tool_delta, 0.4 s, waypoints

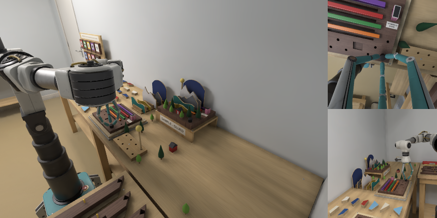R -292 484 742, 0 100 0, 38 0 -93, 22, tips 0 -16 200, 15 9 200, -16 9 200. Base. Camera 554, -1 48 88, 100 2 0

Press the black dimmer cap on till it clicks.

R501501502499501500485t500508500i494496500m507496500 B500500500
